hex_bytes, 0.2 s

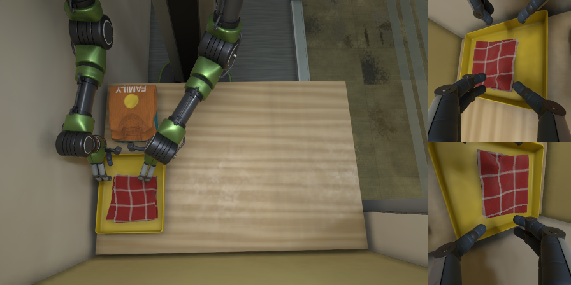R -369 971 120, 4 88 -47, 2 -47 -88, 46, tips 0 -32 146, 12 31 147, -12 31 147. L -236 970 120, -42 80 -44, -1 48 88, 46, tips 0 32 146, 12 -31 147, -12 -31 147. Base. Camera 1093, 1 97 22, 100 -1 0

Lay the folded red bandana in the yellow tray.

80A83477C7B37FC7FB90F8007E380080082280080081F80080E7DB76B8527E081891E80081D8008007DF8008007D7800800800800
